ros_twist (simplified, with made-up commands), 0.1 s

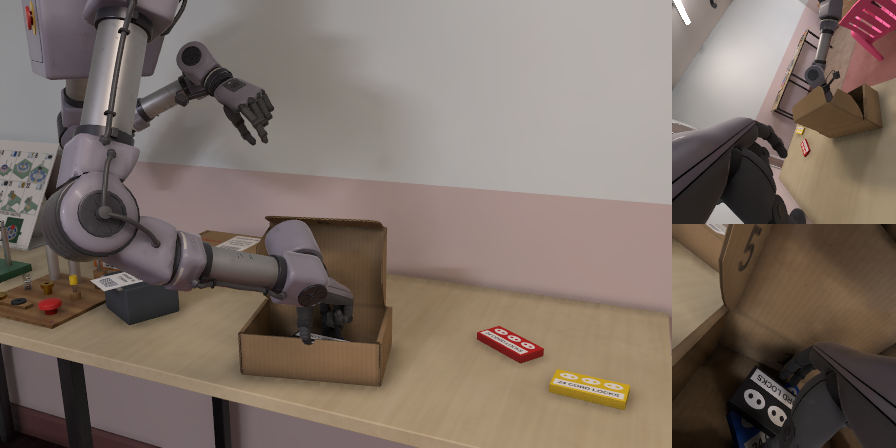R 284 -221 35, 0 0 -100, 82 58 0, 77, tips 15 1 125, 25 92 126, 5 93 126, -11 41 64, -27 38 58. L 332 127 335, 45 -18 -88, -5 97 -23, 41, tips 15 -8 118, 24 -84 120, 5 -44 74, -11 -40 66, -27 -38 59. Base. Camera -183 -1146 533, 46 85 -27, 88 -48 -1

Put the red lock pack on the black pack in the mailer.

right_twist: {linear: {x: 0.000, y: 0.000, z: 0.010}, angular: {x: 0.00, y: 0.00, z: 0.00}}
right_gripper: {position: 0.077}
right_thumb: {thumb_x: 0.000, thumb_y: 0.000, thumb_z: 0.000}
right_index: {index_x: 0.000, index_y: 0.000, index_z: 0.000}
right_middle: {middle_x: 0.000, middle_y: 0.000, middle_z: 0.000}
right_ring: {ring_x: 0.000, ring_y: 0.000, ring_z: 0.000}
right_little: {little_x: 0.000, little_y: 0.000, little_z: 0.000}
left_twist: {linear: {x: 0.000, y: 0.000, z: 0.000}, angular: {x: 0.00, y: 0.00, z: 0.00}}
left_gripper: {position: 0.040}
left_thumb: {thumb_x: 0.000, thumb_y: 0.000, thumb_z: 0.000}
left_index: {index_x: 0.000, index_y: 0.000, index_z: 0.000}
left_middle: {middle_x: 0.000, middle_y: 0.000, middle_z: 0.000}
left_ring: {ring_x: 0.000, ring_y: 0.000, ring_z: 0.000}
left_little: {little_x: 0.000, little_y: 0.000, little_z: 0.000}
cmd_vel: {linear: {x: 0.000, y: 0.000}, angular: {z: 0.00}}
